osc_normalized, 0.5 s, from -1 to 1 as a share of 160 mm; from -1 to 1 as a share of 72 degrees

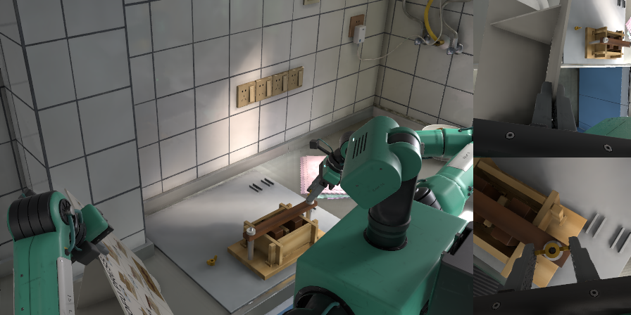R 463 -426 154, 43 26 -86, 52 -86 0, 40. L 441 364 430, 24 -57 -78, -31 -81 50, 3. Base. Camera -224 778 1048, 55 -67 -49, -77 -64 1

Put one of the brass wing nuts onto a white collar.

[0.002, 0.004, -0.001, 0.000, 0.002, 0.000, -0.03, 0.000, 0.000, 0.000, 0.000, 0.000, 0.000, 1.00, 0.000, 0.000, 0.000]
